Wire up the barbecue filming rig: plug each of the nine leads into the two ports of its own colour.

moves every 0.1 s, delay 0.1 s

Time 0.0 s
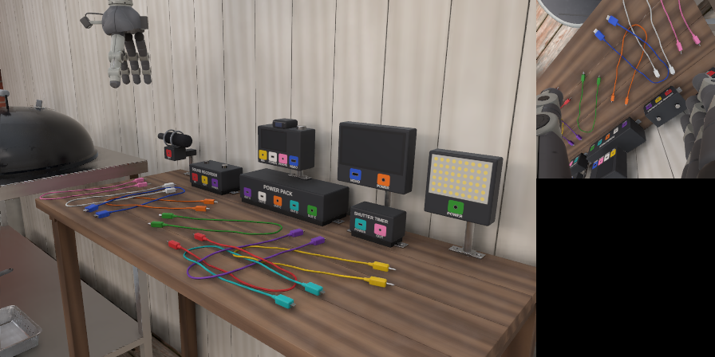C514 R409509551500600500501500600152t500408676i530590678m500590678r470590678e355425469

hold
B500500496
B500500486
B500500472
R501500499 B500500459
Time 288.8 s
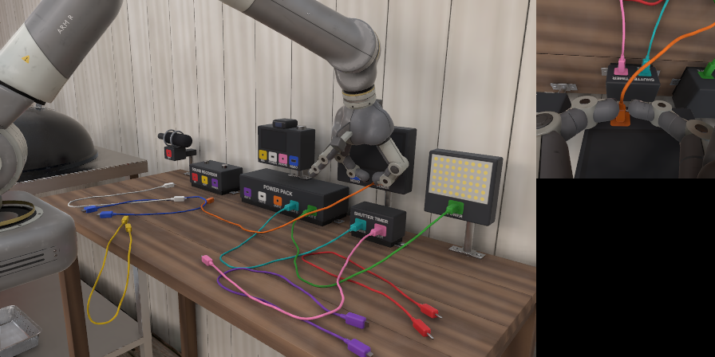C514 R551557471523593529427497569011t500480657i530624658m500514661r470627655e444455440

R447501515m500507500
R447507522500500501500
R447508524500501501500i500501499
R447508524500503501500
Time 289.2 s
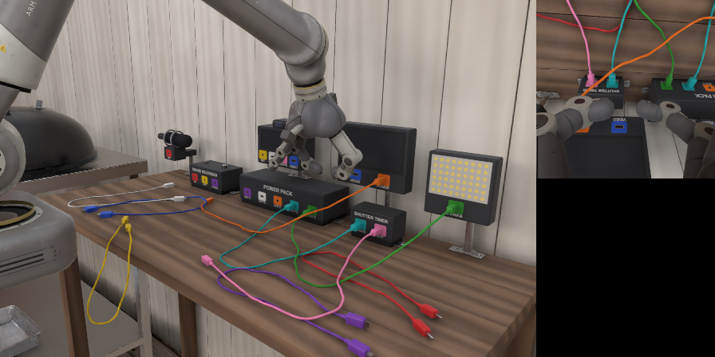C514 R528555476523593529428497569025t500475658i530624658m500523660r470625657e426445437

R449508523500505501500
R457507519500510501500
R465505515500514501500i500502498
R469505514500516501500
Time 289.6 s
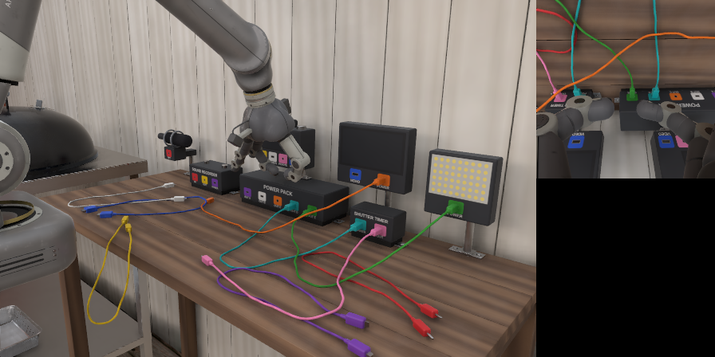C514 R506559486526593527435496576025t500475658i530623659m500523660r470625657e413440435

R472505514500517501500
R474504512500517501500
R475504511500518501500
R476504511500518501500
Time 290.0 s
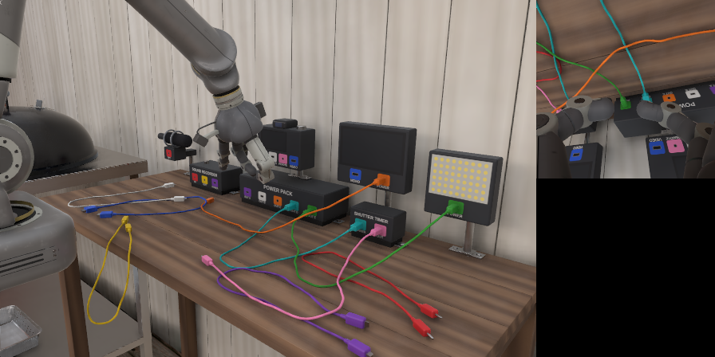C514 R494561492531593520456496589025t500475658i530623659m500523660r470625657e405438435

R475504512500518500500
R474504512500519500500
R473504512500520500500
R473504512500520501500e491501512
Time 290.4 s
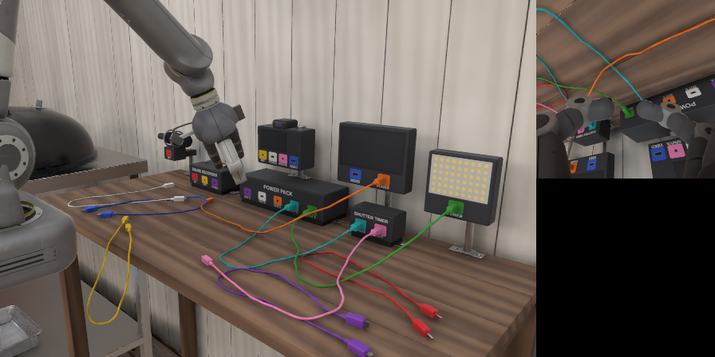C514 R483562497535593511482495598025t500475658i530623659m500523660r470625657e401438436

R469505514500523500500e491502515
R463506517501527500500e491503518
R460506519501529500500
R456507521500532500500
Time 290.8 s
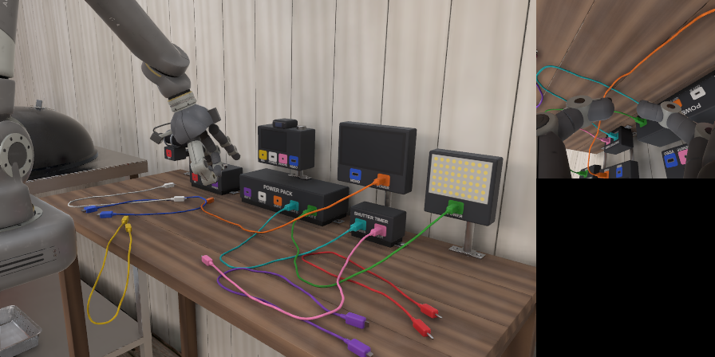C514 R469565503537593498518495598025t500475658i530623659m500523660r470625657e397439442

R452508522500534500500
R450509523500535501500
R450509522501536501500
R450508522501536500500
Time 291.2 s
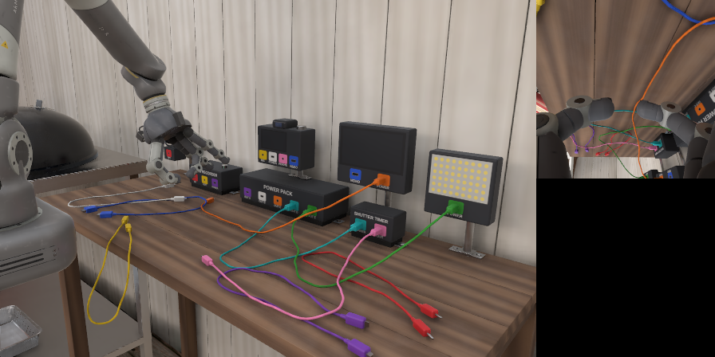C514 R448568512532593481564494576025t500475658i530623659m500523660r470625657e392443456

R450508522500536500500
R450508523500536501500
R451508523501535501500
R451508522501535500500
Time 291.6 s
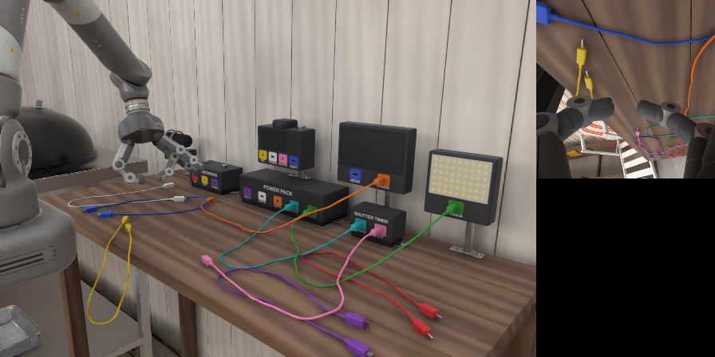C514 R425571522517593467595493530025t500475658i530623659m500523660r470625657e386449469

R450508522500536500500
R451509522501536501500e485515518
R452510522501536501500e485514515
R451512522501536500500
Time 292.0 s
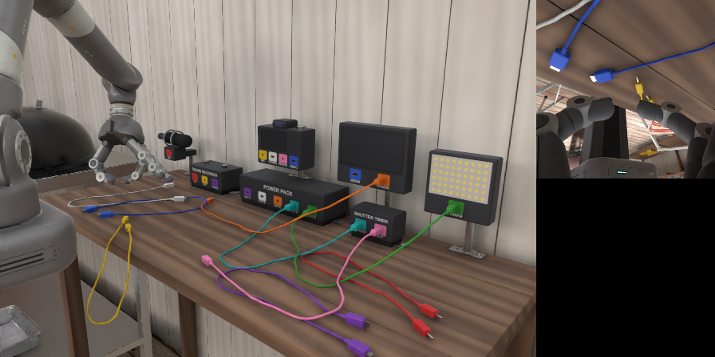C514 R402575532498593463597492476025t500475658i530623659m500523660r470625657e380456479

R458516519501531500500
R476521511501518501500
R493521504501507501500
R501513501
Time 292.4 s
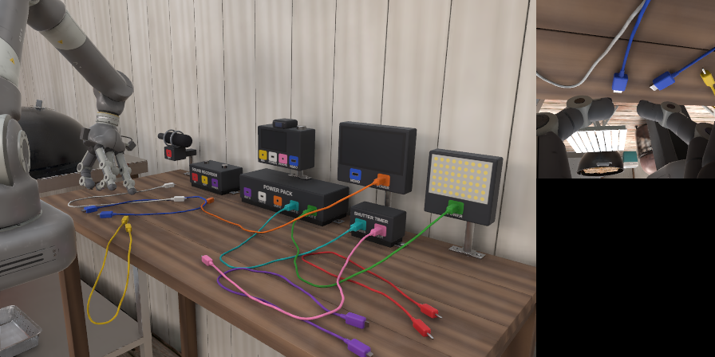C514 R384582540484593467577491437025t500475658i530623659m500523660r470625657e374462484

hold
hold
hold
hold
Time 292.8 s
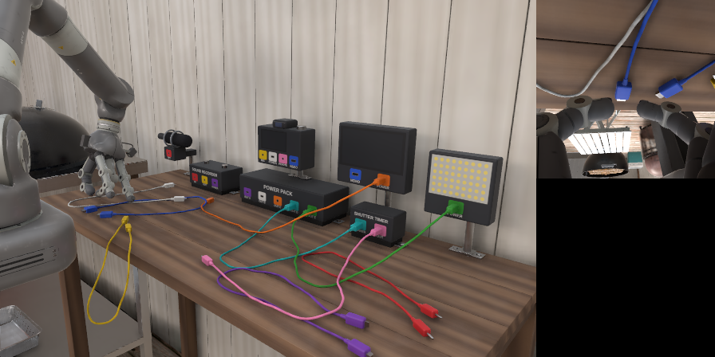C514 R384586540483593468576492436025t500475658i530623659m500523660r470625657e374463486

R501508498
R500515497
R500518498500501500500
R501517499
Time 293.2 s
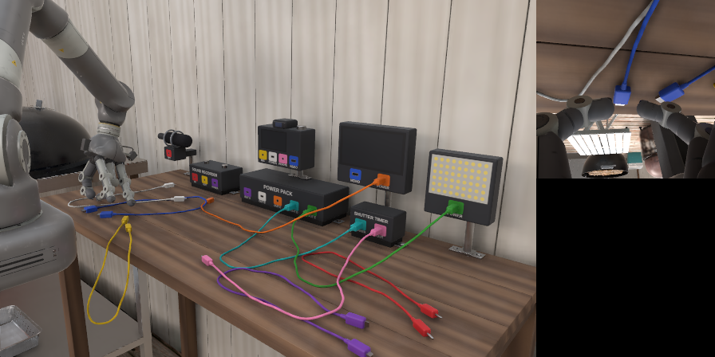C514 R384589540483593468577492436025t500475658i530623659m500523660r470625657e374465487

R501513499
R500509500
hold
hold
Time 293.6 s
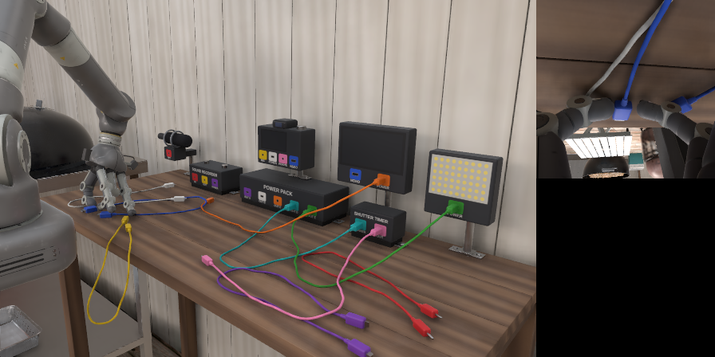C514 R384595540482593468576492435024t500475657i530623659m500523660r470625657e374467489

Rt500503501i500502498m500496500
Rt500504501m500495500
Rm500495500
R501502499t500504500m500495500
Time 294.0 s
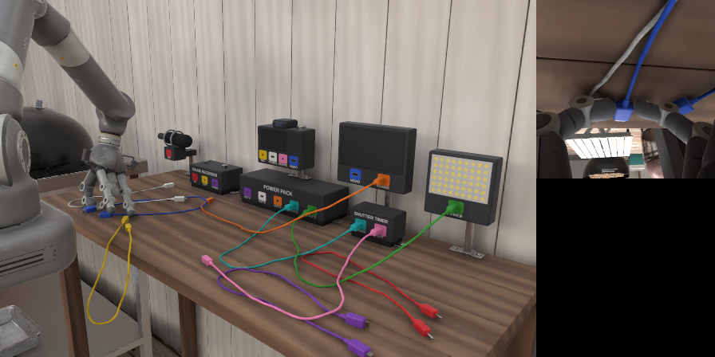C514 R384595540482593468576493435019t500477658i530622660m500520660r470625657e374467489

Rt500508496i500501499m500484492r500497503
Rt500518489i500498502m500470480r500493506
R501501499t500526483i500494505m500461468r500493506
R501497499i500492506m500462470r500492506
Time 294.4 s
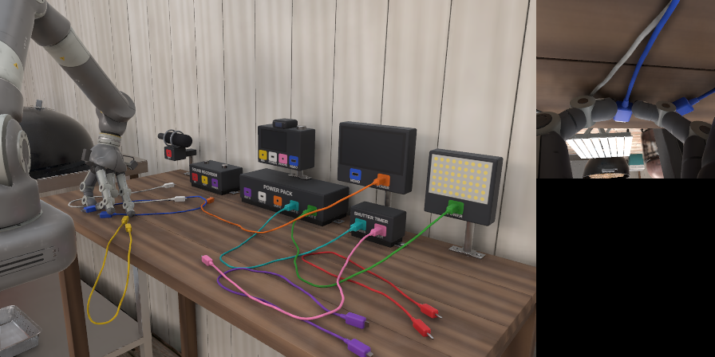C514 R384595540482593468576493435016t500478658i530620661m500517659r470621660e374467489

R500491499t500526482i500491507r500492506
R500482499t500524484i500491506m500464474r500492506
R500476500t500521487i500492505m500468479r500492505
R500483500t500518490i500492505m500472483r500492505
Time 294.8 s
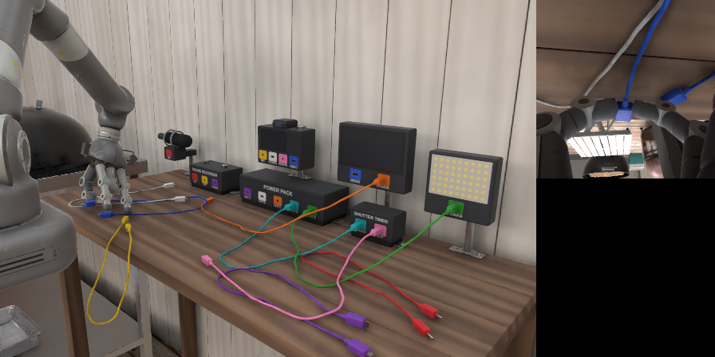C514 R384589539482593468576492435015t500479658i530610669m500517659r470612667e374465487

Rt500515492i500492505m500477487r500492505
Rt500513493i500492505m500479489r500492505
Ri500496502r500492505
Rr500494503
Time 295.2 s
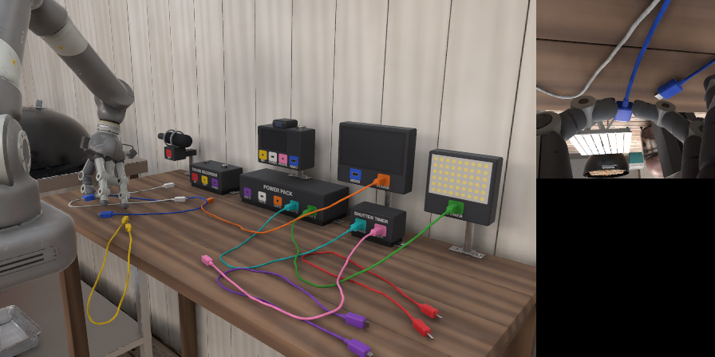C514 R384587539482593468576492435015t500479658i530601675m500517660r470602673e374463485

Ri500515490m500479488r500516490
Ri500522485r500523485
Ri500522484r500521485
Ri500515488r500513489
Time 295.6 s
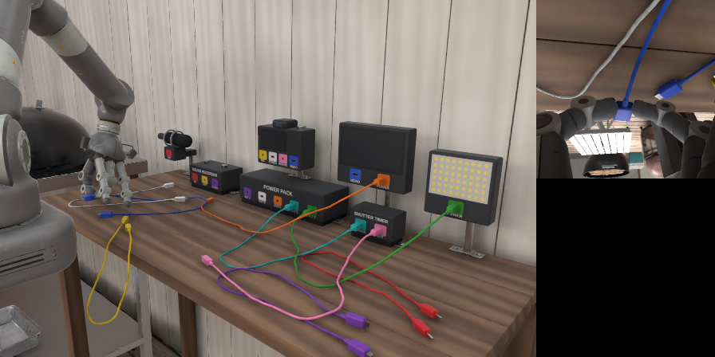C514 R384587539482593468576492435015t500479658i530616664m500517660r470616664e374463485

Rr500508492
hold
hold
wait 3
R506487500500496500500
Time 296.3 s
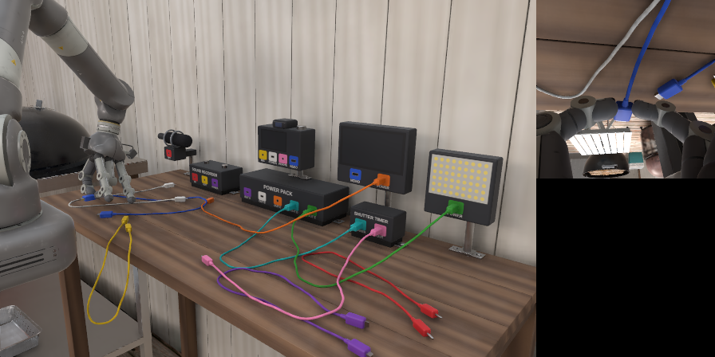C514 R384587539482593468576492435015t500479658i530626656m500517660r470621660e374463485

R513474501500491500500
R529467503500482500500
R543466504500473501500
R550467505500469501500
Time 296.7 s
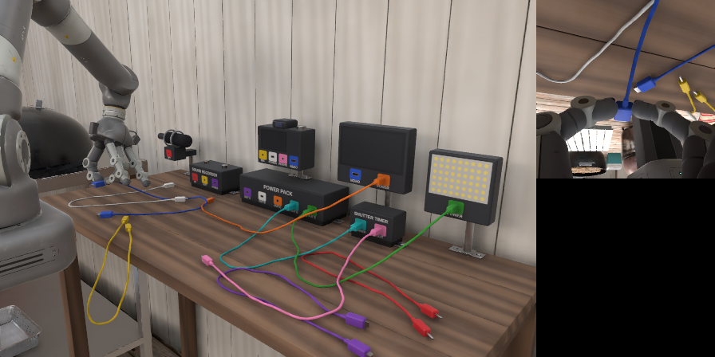C514 R394575540489593466588493453015t500479658i530626656m500517660r470621660e377460483

R550467504500468500500
R550468504500467500500
R551469503499467500500
R552476495499466500500
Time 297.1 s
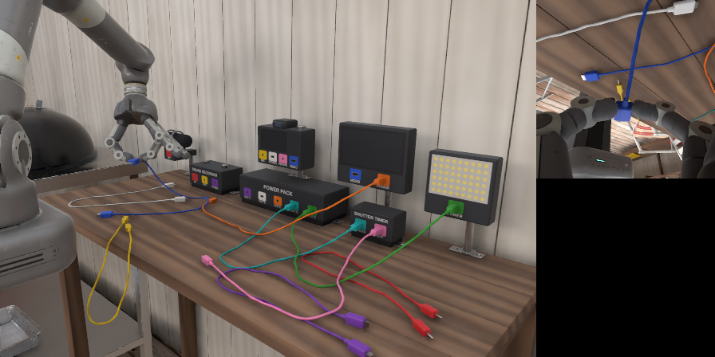C514 R417561542506594465600494501015t500479658i530626656m500517660r470621660e385457480

R552482485500466500500
R552490475500468500500
R551497468499469500500
R548501466499469500500
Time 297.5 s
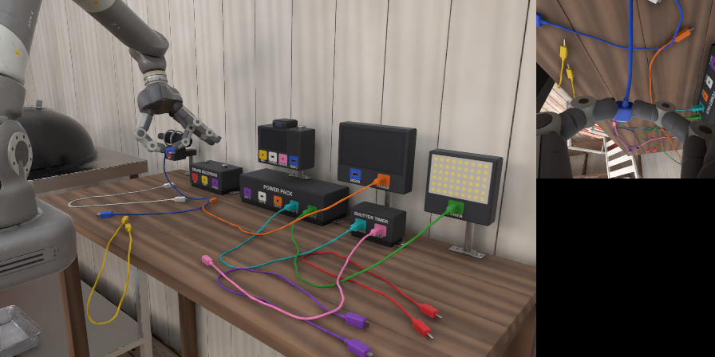C514 R440554534522594472587495550015t500479658i530626656m500517660r470621660e391450471

R548501465500469500500
R548500464500470500500
R548500465500470500500
R548501465499470500500
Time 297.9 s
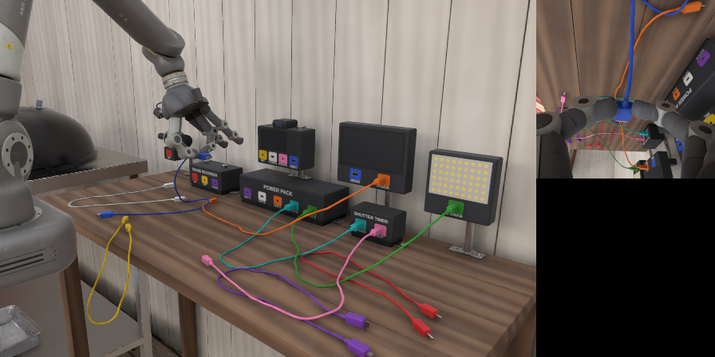C514 R462555518532594485554496584015t500479658i530626656m500517660r470621660e397443456

R548501465499470500500
R546500467500472500500
R543500469500474500500
R539500471499475500500
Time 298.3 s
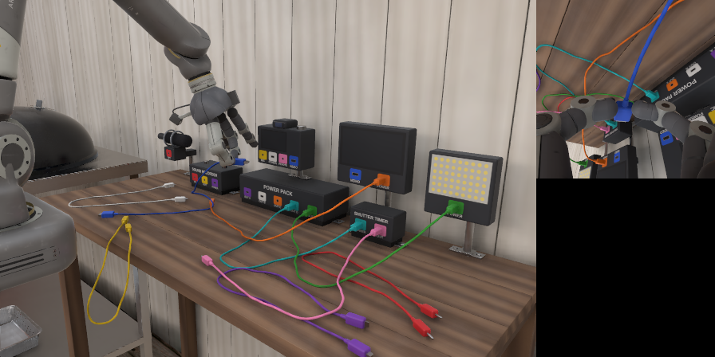C514 R483555503535594499512496599015t500479658i530626656m500517660r470621660e401439443

R535500475499478499500
R533500476500480499500
R531500477500480500500
R531500478500481500500
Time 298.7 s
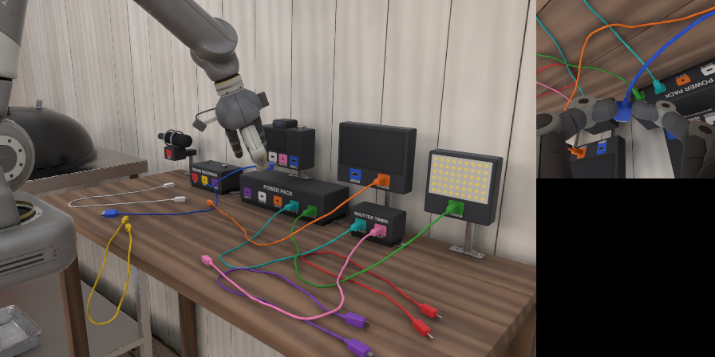C514 R497555494534594509481497598015t500479658i530626656m500517660r470621660e405439438

R530501479500482499500
R530500479500481499500
R531500479499481500500
R533501479499480500500
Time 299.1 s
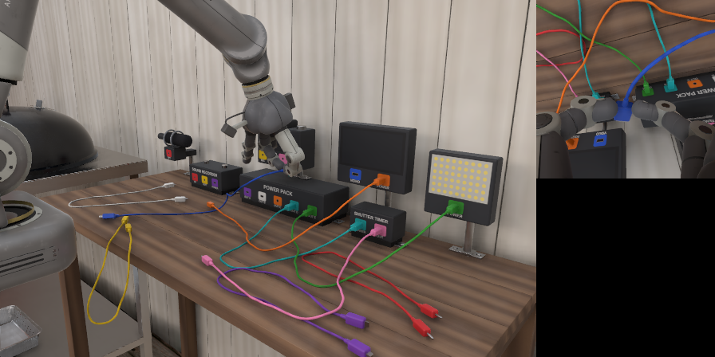C514 R512555483529594519451498587015t500479658i530626656m500517660r470621660e412440436

R536503481500479499500
R544505484500478499500e539515504
R546508490500480499500
R535509504500488499500
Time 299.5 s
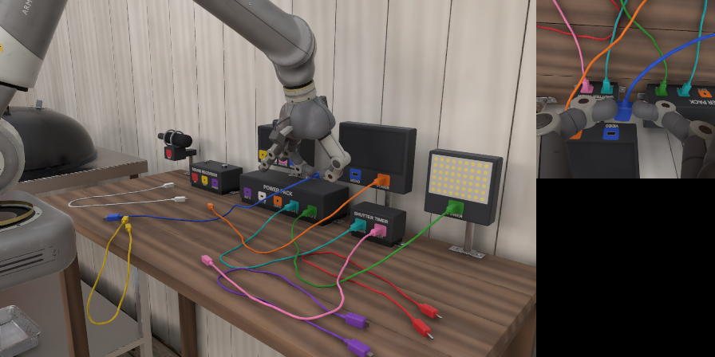C514 R529557475522594527426499567015t500479658i530626656m500517660r470621660e426445437

R520506512
R507501510
hold
R500499499500500500500
